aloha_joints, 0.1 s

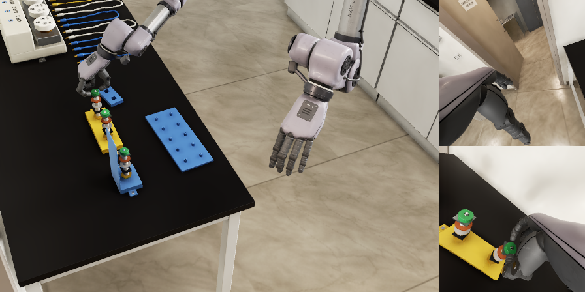R joints -18 21 89 -5 -42 44, 353 -454 127, -2 0 -100, 87 -49 -2, 17, tips 15 24 108, 23 68 110, 5 44 72, -11 40 65, -27 38 58. L joints 13 7 122 7 -98 4, 494 296 420, 0 0 -100, -100 0 0, 96, tips 15 12 123, 26 -105 124, 5 -106 125, -16 -106 122, -40 -102 103. Torso joints 718. Base. Camera 1338 602 1285, -62 -36 -70, -55 84 5
[0.232, 0.127, 2.133, 0.119, -1.715, 0.069, 1.00, 0.015, 0.012, 0.123, 0.026, -0.105, 0.124, 0.005, -0.106, 0.125, -0.016, -0.106, 0.122, -0.040, -0.102, 0.103, -0.322, 0.369, 1.556, -0.086, -0.725, 0.772, 0.18, 0.015, 0.024, 0.108, 0.023, 0.068, 0.110, 0.005, 0.044, 0.072, -0.011, 0.040, 0.065, -0.027, 0.038, 0.058, 0.718, 0.000, 0.000, 0.000]

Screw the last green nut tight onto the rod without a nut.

[0.232, 0.126, 2.133, 0.116, -1.714, 0.068, 1.00, 0.015, 0.012, 0.123, 0.026, -0.105, 0.124, 0.005, -0.106, 0.125, -0.016, -0.106, 0.122, -0.040, -0.102, 0.103, -0.345, 0.489, 1.583, 0.374, -0.606, 0.182, 0.18, 0.015, 0.023, 0.108, 0.022, 0.068, 0.110, 0.005, 0.044, 0.074, -0.011, 0.040, 0.065, -0.027, 0.037, 0.059, 0.718, 0.000, 0.000, 0.000]
